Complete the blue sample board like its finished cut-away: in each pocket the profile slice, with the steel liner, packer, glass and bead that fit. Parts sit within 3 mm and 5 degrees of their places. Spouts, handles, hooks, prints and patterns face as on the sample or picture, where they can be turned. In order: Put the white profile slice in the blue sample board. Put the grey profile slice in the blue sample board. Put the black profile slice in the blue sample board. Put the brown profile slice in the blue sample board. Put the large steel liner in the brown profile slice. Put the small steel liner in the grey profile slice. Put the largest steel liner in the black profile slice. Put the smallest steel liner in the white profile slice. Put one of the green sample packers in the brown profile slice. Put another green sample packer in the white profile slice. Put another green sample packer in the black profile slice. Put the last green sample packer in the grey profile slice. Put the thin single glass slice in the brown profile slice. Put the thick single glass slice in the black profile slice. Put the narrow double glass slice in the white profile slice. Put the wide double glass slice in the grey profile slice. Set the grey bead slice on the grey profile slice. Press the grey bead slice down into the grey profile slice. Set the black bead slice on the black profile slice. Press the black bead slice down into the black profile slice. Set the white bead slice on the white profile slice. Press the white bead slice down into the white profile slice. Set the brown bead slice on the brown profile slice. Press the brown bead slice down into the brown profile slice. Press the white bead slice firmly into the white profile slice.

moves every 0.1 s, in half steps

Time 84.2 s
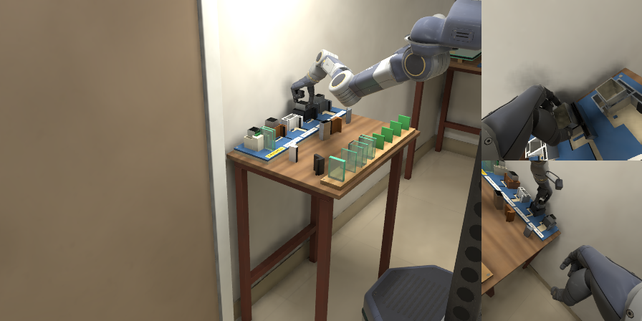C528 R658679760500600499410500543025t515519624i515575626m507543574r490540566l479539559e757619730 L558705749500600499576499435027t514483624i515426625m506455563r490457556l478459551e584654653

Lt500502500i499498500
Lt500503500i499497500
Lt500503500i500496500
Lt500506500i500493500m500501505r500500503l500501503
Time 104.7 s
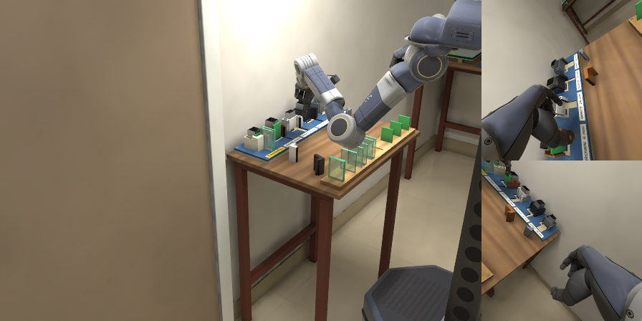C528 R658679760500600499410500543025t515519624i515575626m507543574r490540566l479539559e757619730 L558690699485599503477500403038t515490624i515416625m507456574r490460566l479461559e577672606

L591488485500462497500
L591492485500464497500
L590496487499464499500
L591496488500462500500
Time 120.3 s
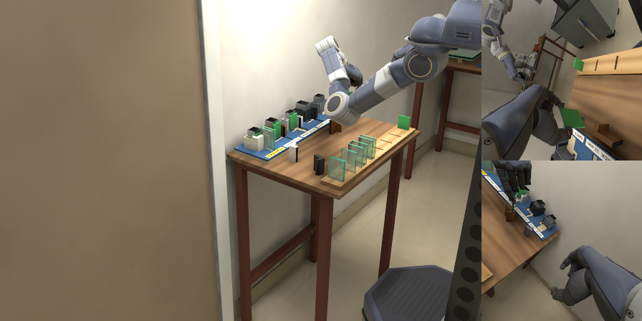C528 R658679760500600499410500543025t515519624i515575626m507543574r490540566l479539559e757619730 L597683724492594533403500476025t515481624i516426625m507455563r490457556l478458551e578664635

L429498534501462501500
L429502534501462501500
L429504534501462501500
L432508535501462501500
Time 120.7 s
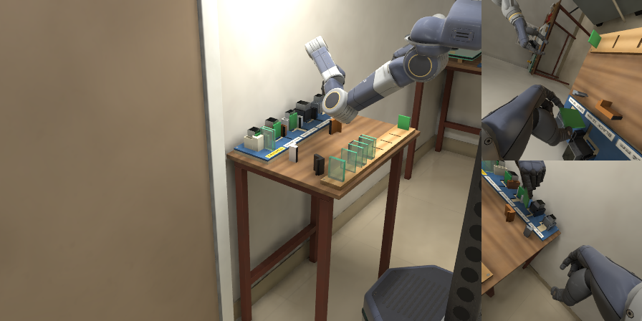C528 R658679760500600499410500543025t515519624i515575626m507543574r490540566l479539559e757619730 L581684732483594529414500449025t515481624i516426625m507455563r490457556l478458551e576662636

L432514535501462501500
L433524533503464503500
L440532529504464502500
L459538520503472500500
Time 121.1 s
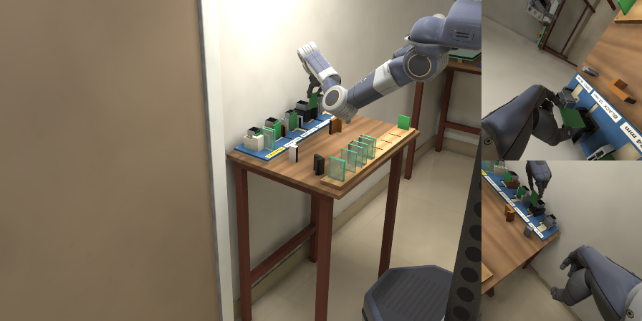C528 R658679760500600499410500543025t515519624i515575626m507543574r490540566l479539559e757619730 L567690740475594525430500428025t515481624i516426625m507455563r490457556l478458551e577660638

L480542510501480501500
L494534503
L500522497
L502510496t503479496
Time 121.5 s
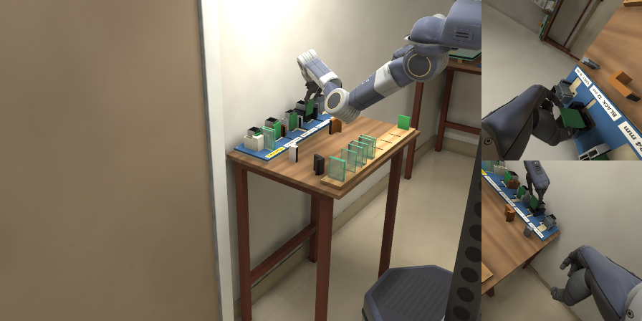C528 R658679760500600499410500543025t515519624i515575626m507543574r490540566l479539559e757619730 L565697741473594523435500424025t515481624i516426625m507455563r490457556l478458551e578663638

hold
hold
hold
hold
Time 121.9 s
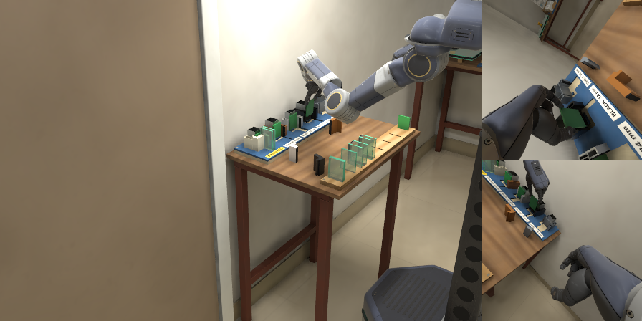C528 R658679760500600499410500543025t515519624i515575626m507543574r490540566l479539559e757619730 L565697741473593523435500424026t516482624i516427625m507455563r490457556l478458551e579663638

L500508503503496500500
L501520510503494500500
L501522510
L498518507500500500500
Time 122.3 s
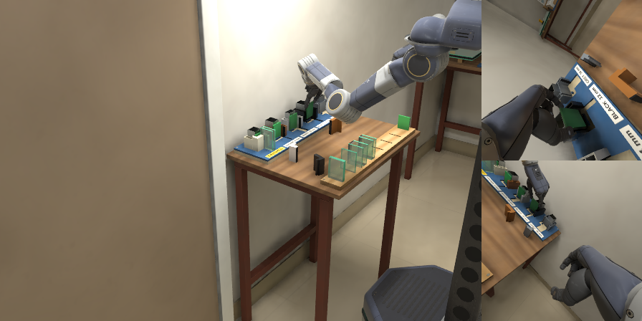C528 R658679760500600499410500543025t515519624i515575626m507543574r490540566l479539559e757619730 L565701743472593523437501422026t516482624i516427625m507455563r490457556l478458551e580664639

L497510505500502500500
L498506504t501478495i502521495
L500506500
L500508497500500497500
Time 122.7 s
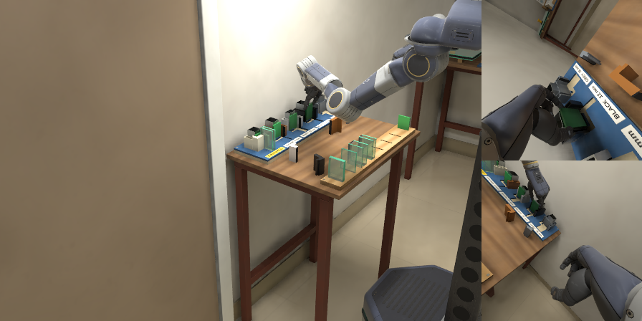C528 R658679760500600499410500543025t515519624i515575626m507543574r490540566l479539559e757619730 L564703744473593523436501423026t516482624i515427625m507455563r490457556l478458551e580663640

L499510499497500494500
L497508497495498494500
L499504496496498496500
hold
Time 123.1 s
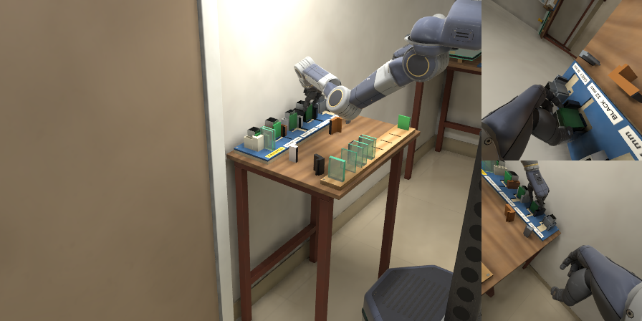C528 R658679760500600499410500543025t515519624i515575626m507543574r490540566l479539559e757619730 L564705744476595521437501422026t515482624i515427625m507455563r490457556l478458551e580662642

L500500497
hold
hold
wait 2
L499500496
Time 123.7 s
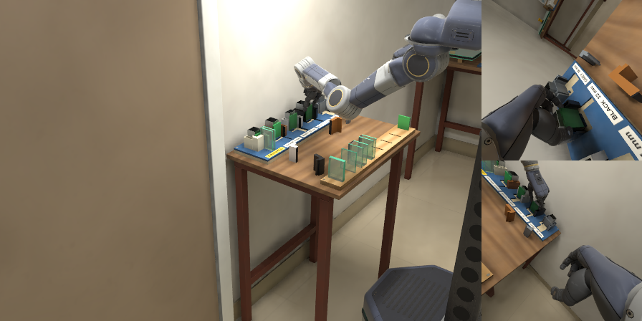C528 R658679760500600499410500543025t515519624i515575626m507543574r490540566l479539559e757619730 L564705744476595521437501422026t515482624i515427625m507455563r490457556l478458551e580662642

hold
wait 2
Lt500489498i501511498
Lt501500500i500501500
L500498497t500502500i500499500
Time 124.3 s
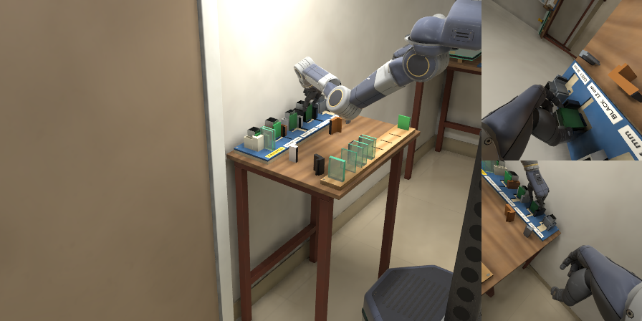C528 R658679760500600499410500543025t515519624i515575626m507543574r490540566l479539559e757619730 L564705744476595520437501422027t515483624i515425625m507455563r490457556l478458551e580662642

Lt500503500i500497500
Lt500503500i500496500
Lt500506500i500493500m500501503r500501502l500501501
Lt500504500i500495500m500501507r500503503l501503503
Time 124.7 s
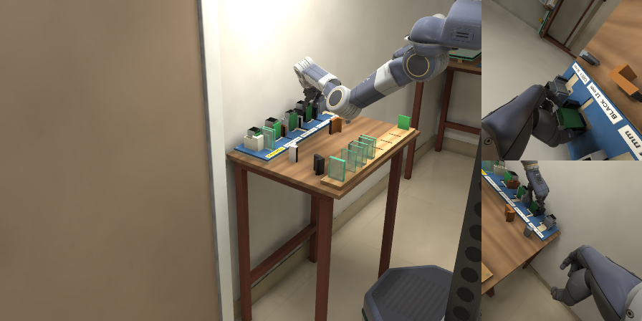C528 R658679760500600499410500543025t515519624i515575626m507543574r490540566l479539559e757619730 L564705744476595520437501422034t515487624i515420625m507456564r490458557l478459551e580662642

L500498497m500502507r500502506l501502505
Lm500501507r500501504
L500496497m500500505r500500503l500500503
Lr500500502l500499503
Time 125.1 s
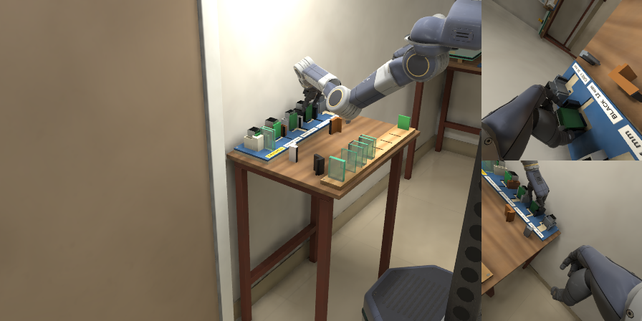C528 R658679760500600499410500543025t515519624i515575626m507543574r490540566l479539559e757619730 L564705744476595521437501422036t515489624i515418625m507457573r490459562l478461556e580662642

Lr500500502
Lt500499500m499500501r500500502l500500502
Lr500500502
L503488497500504500500r500500502l500500501e491490502
L509468495500512500500r500500502l501500501
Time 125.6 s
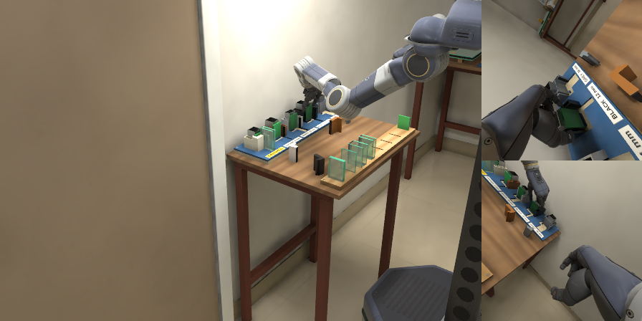C528 R658679760500600499410500543025t515519624i515575626m507543574r490540566l479539559e757619730 L564704744477595521436501423035t515488624i515418625m506457574r490459564l478461559e580661642

L519450488500522500500t500501500i500498500
L538440482500532500500
L554440479500536500500
L566446475500538500500t500501500
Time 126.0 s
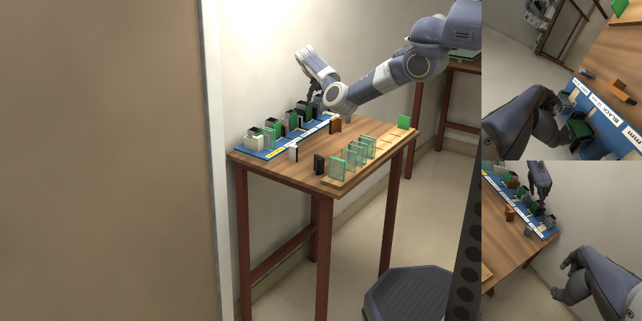C528 R658679760500600499410500543025t515519624i515575626m507543574r490540566l479539559e757619730 L572692741481595525421501438037t515489624i515417625m506457574r490459566l479461559e577659642

L574458471500538500500
L578468470499536499500
L580476469499536499500
L581480470500538500500e503498506
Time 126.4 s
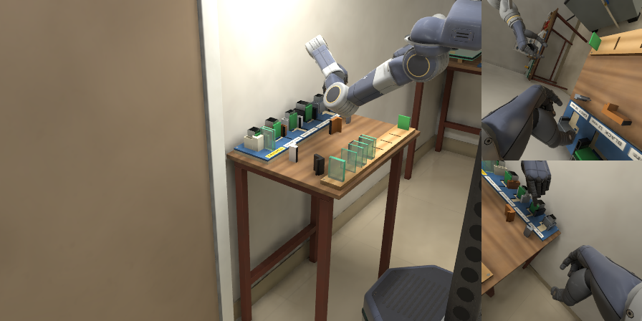C528 R658679760500600499410500543025t515519624i515575626m507543574r490540566l479539559e757619730 L589685736489595530407501462037t515489624i515416625m506457574r490459566l479461559e578659642

L581486470500538500500
L581488470500538500500
L584492471499536499500
L584496471499536499500
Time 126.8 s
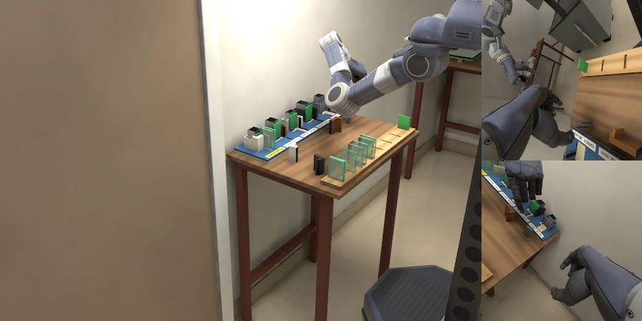C528 R658679760500600499410500543025t515519624i515575626m507543574r490540566l479539559e757619730 L607682730497595532401500490038t515489624i515416625m506457574r490459566l479461559e580660644

L582500469500538500500
L582504469500538500500
L581508470500536500500
L582510472500536500500
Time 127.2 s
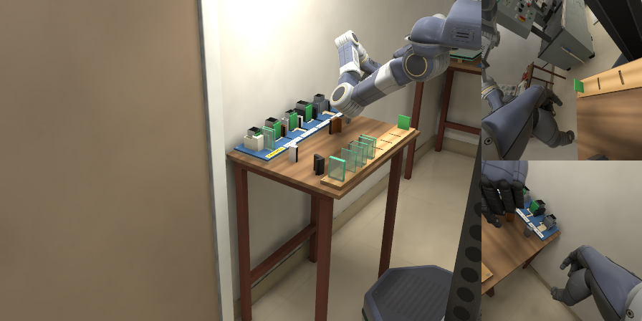C528 R658679760500600499410500543025t515519624i515575626m507543574r490540566l479539559e757619730 L625683724506595531402500518038t515489624i515416625m506457574r490459566l479461559e584662647

L582516472500538500500e520498522
L579522472499538501500
L575530473500536500500
L572540473499536499500
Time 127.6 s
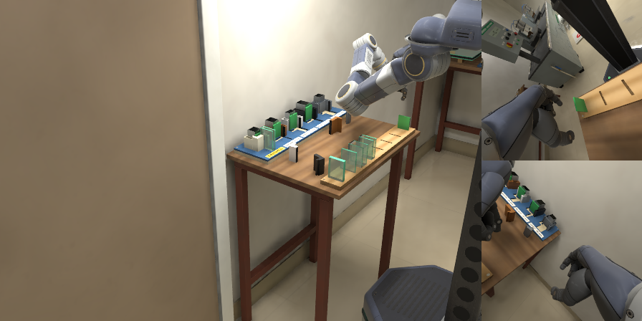C528 R658679760500600499410500543025t515519624i515575626m507543574r490540566l479539559e757619730 L643688718513595528411499545038t515489624i515416625m506457574r490459566l479461559e590662651

L558544478499534499500
L538544485500528500500
L520538490500520500500
L509524495500512500500
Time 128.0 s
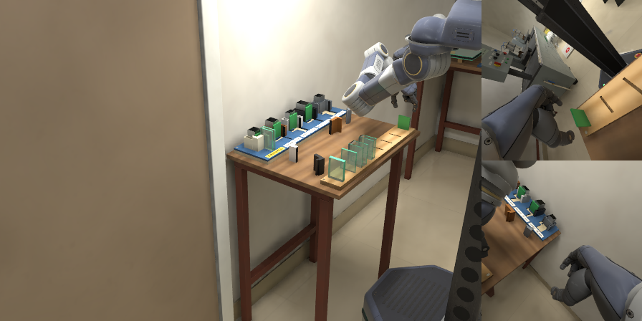C528 R658679760500600499410500543025t515519624i515575626m507543574r490540566l479539559e757619730 L652698715519595524422500563038t515489624i515416625m506457574r490459566l479461559e595664654

L503512497
hold
hold
hold
hold
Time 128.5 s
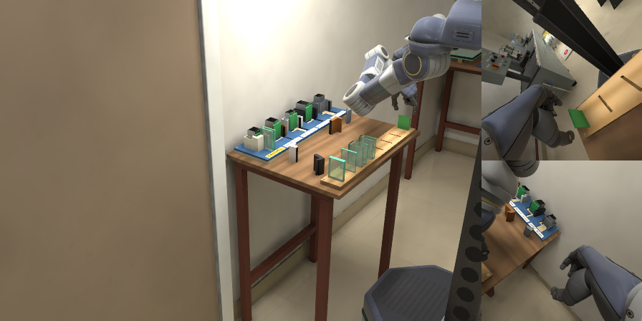C528 R658679760500600499410500543025t515519624i515575626m507543574r490540566l479539559e757619730 L653699715520595523423500564038t515489624i515416625m506457574r490459566l479461559e596664655

L500500497
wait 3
L499512499501502499500
L497526497
L497530497t501495500i501505500
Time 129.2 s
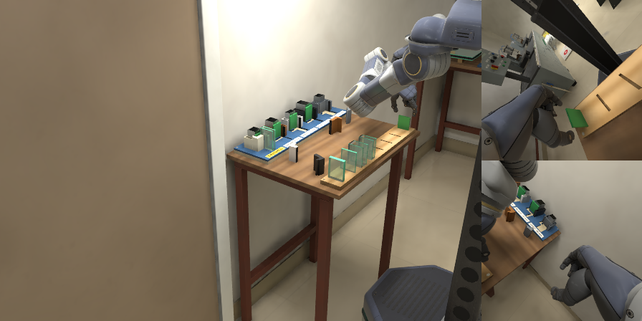C528 R658679760500600499410500543025t515519624i515575626m507543574r490540566l479539559e757619730 L652702715521595524424500565038t515489624i515416625m506457574r490459566l479461559e596665654

L499524499t500497500i500503500
L500518497t500495500i500505500
L502510496t500496500i500505500
Li500505500
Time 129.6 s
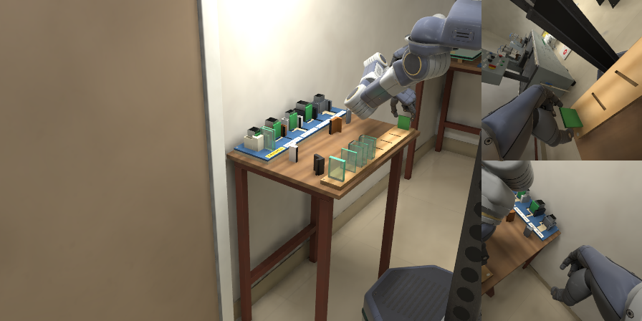C528 R658679760500600499410500543025t515519624i515575626m507543574r490540566l479539559e757619730 L652707715520595524424500565030t515485624i515422625m506457574r490459566l479461559e597666653

Lt500497500i500505500
Lt500496500i500505500
Lt500499500i500502500
Lt501492499i501509499m500500499r500500499l500500499
Lt501484497i502517496m501500497r500500497l500500497
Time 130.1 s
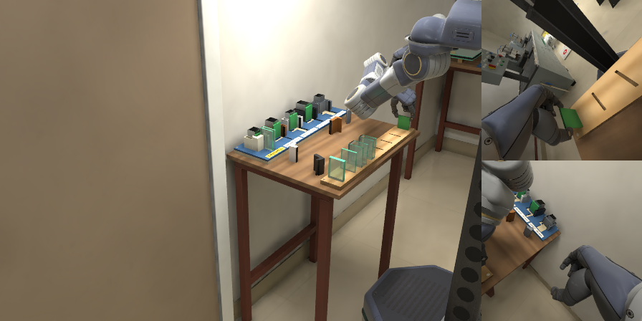C528 R658679760500600499410500543025t515519624i515575626m507543574r490540566l479539559e757619730 L652707715520595524424500565026t515482624i515425626m506457573r490459565l479461559e597666653

L499496499t501479496i502521495
L497480500501492501500m500500497r500500497
L493462501501482501500t501478495i502521495m500500497r500500497l501499498
L480448510501472499500m500500497l501499498e476494492
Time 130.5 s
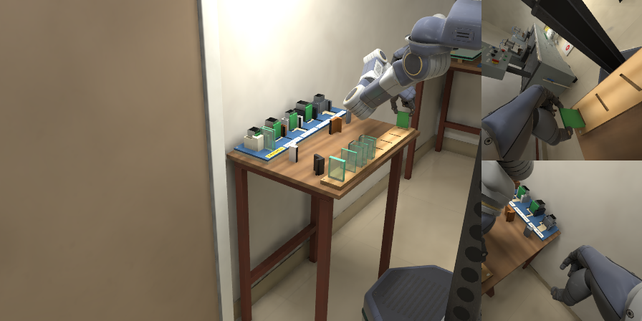C528 R658679760500600499410500543025t515519624i515575626m507543574r490540566l479539559e757619730 L651701716518595526418499558025t515482624i514426625m506457569r490460561l479460556e596666652

L466440519501466499500i503521495m500500497r500500497l501499498
L455442527501462499500m500500497l500500498
L447452531501462499500m500500497r500499497l500500498
L443462535501462499500
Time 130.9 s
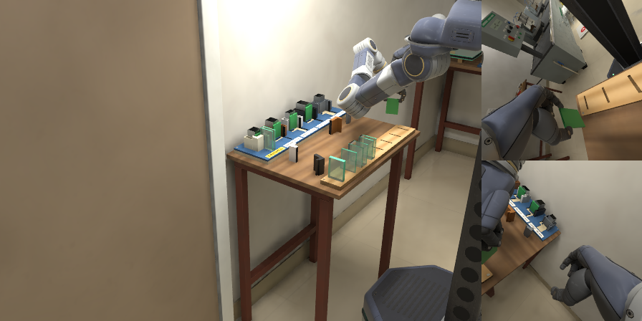C528 R658679760500600499410500543025t515519624i515575626m507543574r490540566l479539559e757619730 L640690723511595531406500533025t515481624i515426625m506457566r490459558l479460553e590664650

L441470536501462499500m500499497r500499498l500499498
L438476539501462501500
L437480540501462501500r499499498
L435482542503462500500
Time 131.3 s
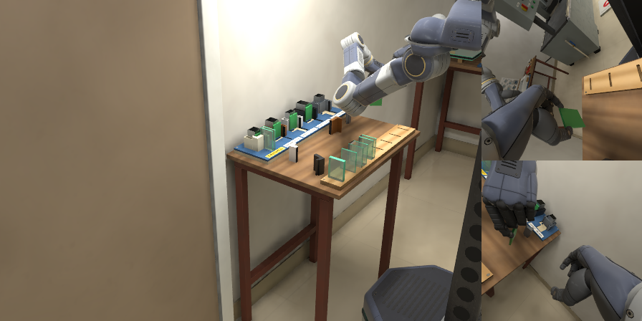C528 R658679760500600499410500543025t515519624i515575626m507543574r490540566l479539559e757619730 L626685732502594533400500504025t515481624i515426625m506456563r490458556l478459552e587662650

L436486539503464500500e483484499
L434490540503464500500e484482501
L435492542503462500500
L435494542503462500500
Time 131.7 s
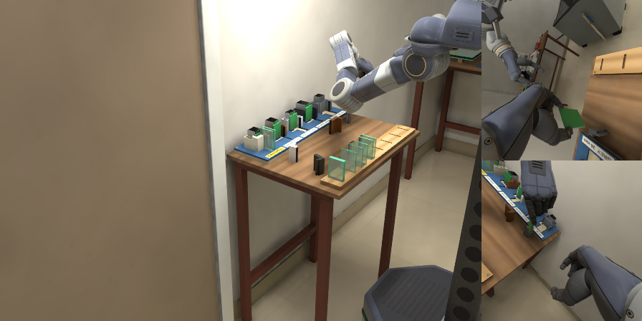C528 R658679760500600499410500543025t515519624i515575626m507543574r490540566l479539559e757619730 L612683742492594533403500476025t515481624i515426625m506456563r490458556l478459551e584659650

L437498540501462501500
L437502540501462501500
L435504542503462500500
L435508542503462500500
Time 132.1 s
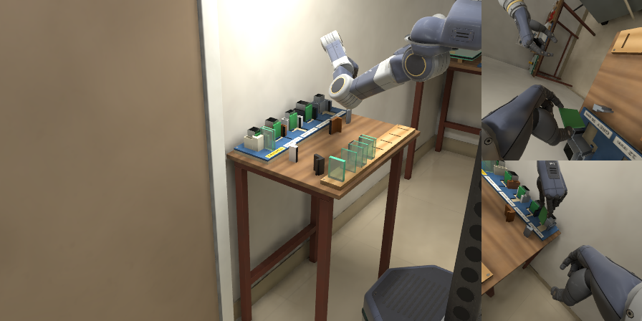C528 R658679760500600499410500543025t515519624i515575626m507543574r490540566l479539559e757619730 L597684751483594530414501450025t515481624i515426625m506456563r490458556l478459551e583656652

L438514542501464501500
L440522541503464503500
L446532535503464503500
L463538525501470501500
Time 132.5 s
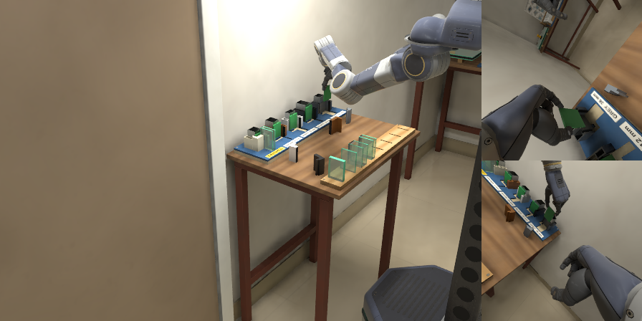C528 R658679760500600499410500543025t515519624i515575626m507543574r490540566l479539559e757619730 L584690760475594525430500429025t515481624i515426625m506456563r490458556l478459551e585653655

L481540512501480501500
L494532503501490501500e503506497
L500522497
L500510497
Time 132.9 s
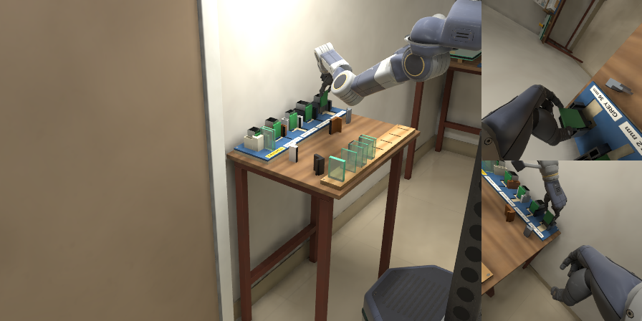C528 R658679760500600499410500543025t515519624i515575626m507543574r490540566l479539559e757619730 L582696761473593523435500424025t515481624i515426625m506456563r490458556l478459551e586654655

hold
hold
L502498496
hold
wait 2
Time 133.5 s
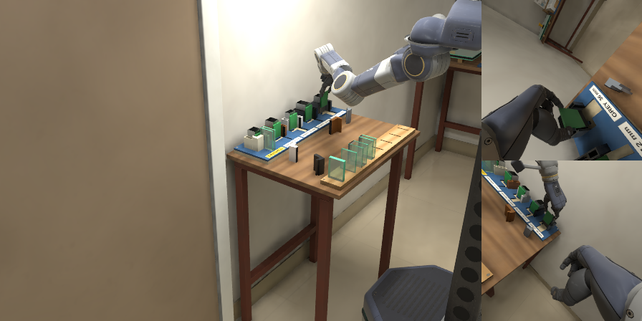C528 R658679760500600499410500543025t515519624i515575626m507543574r490540566l479539559e757619730 L583697761473593524435500424025t515481624i515426625m506456563r490458556l478459551e586655655

L500510500
L501522504501500501500
L500524506
L498518507501502501500
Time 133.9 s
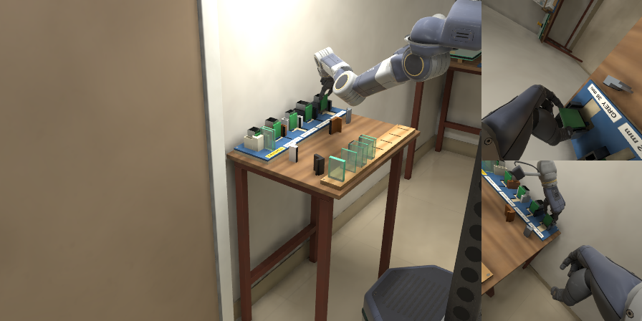C528 R658679760500600499410500543025t515519624i515575626m507543574r490540566l479539559e757619730 L582701763472593524435500424025t515481624i515426625m506456563r490458556l478459551e587655656

L500510506
L500504503
L497506500501500499500
L499508499500500497500
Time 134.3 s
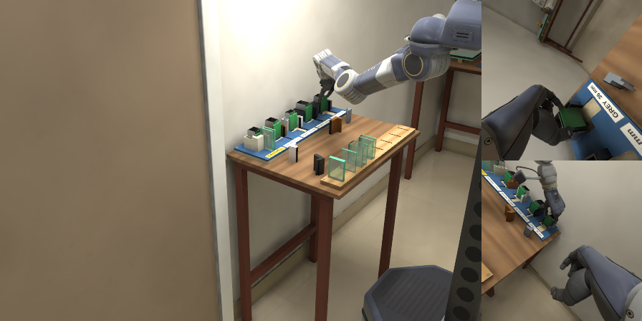C528 R658679760500600499410500543025t515519624i515575626m507543574r490540566l479539559e757619730 L582703764473593525434501425025t515481624i515426625m506456563r490458556l478459551e589654658

L497510497496500496500
L497508497495498494500
L499504496496498496500
hold
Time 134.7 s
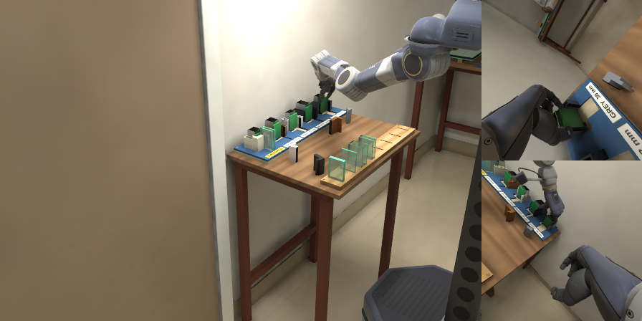C528 R658679760500600499410500543025t515519624i515575626m507543574r490540566l479539559e757619730 L582705764476595521435500424025t515481624i515426625m506456563r490458556l478459551e590652660

hold
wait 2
Lt500489498i501511498
Lt501500500i500501500
L500496497t500501500i500498500
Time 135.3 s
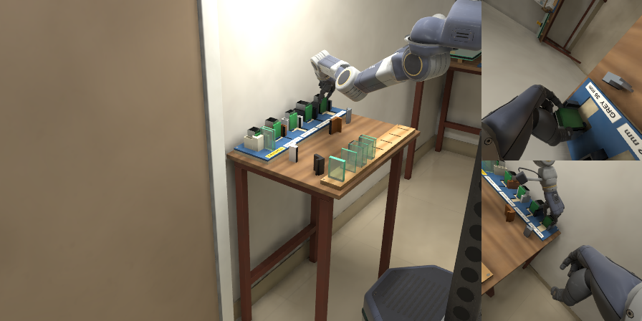C528 R658679760500600499410500543025t515519624i515575626m507543574r490540566l479539559e757619730 L582705764476595521435500424027t515483624i515425625m506456563r490458556l478459551e590652660

Lt500502500i500497500
Lt500503500i500496500
L502498496t500506500i500494500m500501503r500501502l500501502
Lt500505500m500500506r501503503l500501504
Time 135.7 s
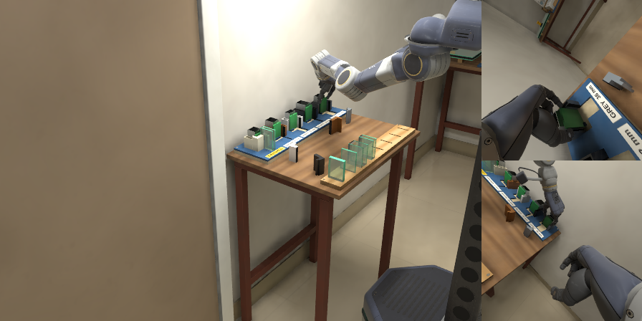C528 R658679760500600499410500543025t515519624i515575626m507543574r490540566l479539559e757619730 L582705764476595521435500424034t515487624i515420625m506456565r490459557l478459552e590652660

Lt500503500i500497500m500500506r500501506l500501503
Lm500500506l501502503
L500488494m500500505r500500503l501502503
L501466489500502500500m500500504r500500502l501501503
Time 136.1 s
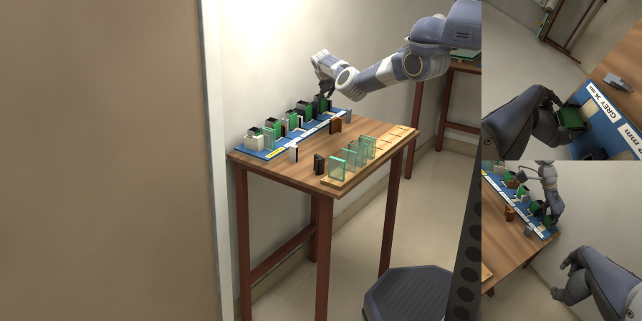C528 R658679760500600499410500543025t515519624i515575626m507543574r490540566l479539559e757619730 L582703764476595521435500424036t515489624i515418625m506456572r490460562l479461557e590653659

L500456467500512500500t500506500i500494500m500500503r500500502
L501466426500526500500r500500502l500500502
L501482397500534500500r500500502
L501488387499538499500r500500502e466540423
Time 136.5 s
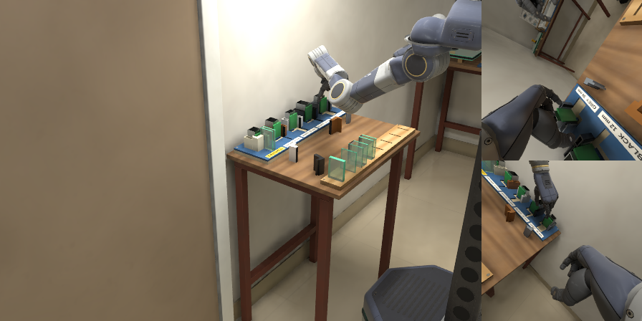C528 R658679760500600499410500543025t515519624i515575626m507543574r490540566l479539559e757619730 L582697748480594526421500438044t515494624i515412625m506456574r490460565l478462559e583659648

L502492385499540499500
L502494385499540499500
L502496385499540499500l501499501
L502496385499538499500
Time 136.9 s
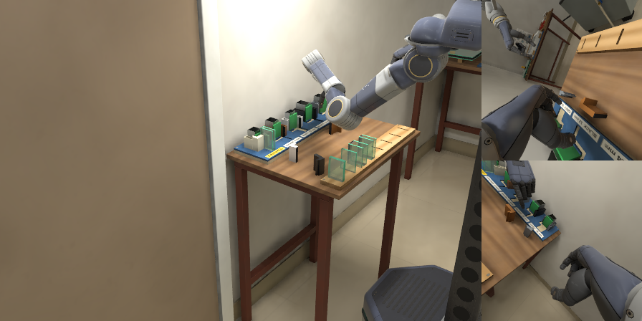C528 R658679760500600499410500543025t515519624i515575626m507543574r490540566l479539559e757619730 L582696724488594531407500463045t515495624i515412625m506456574r490460566l479461559e579667633

L502496385499538499500
L501496387497540500500
L501498387497540500500e496512445
L502498388499540499500e497510443
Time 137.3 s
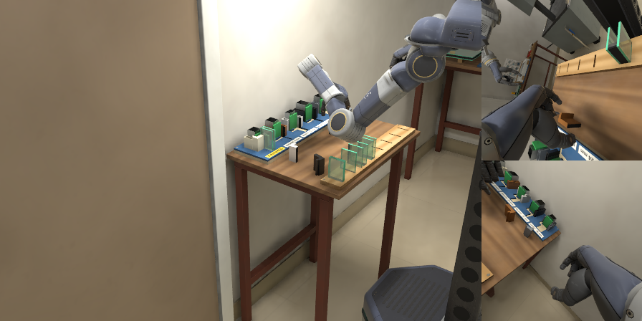C528 R658679760500600499410500543025t515519624i515575626m507543574r490540566l479539559e757619730 L583695700497595533400500491045t515495624i515412625m506456574r490460566l479461560e579672619

L502498388499540499500e488500436
L501498387497540500500e477486427
L501498387497538500500e470474419
L501500387499540499500e471466416
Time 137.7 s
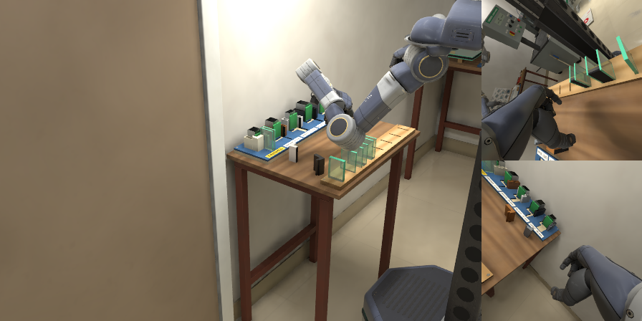C528 R658679760500600499410500543025t515519624i515575626m507543574r490540566l479539559e757619730 L583694676506595532402500520045t515495624i515412625m506456574r490460566l479461560e575670603

L501500387499540499500e472458415
L501498387497538500500e475448415
L501500387497538500500e478436415
L502500388499540499500e481426415
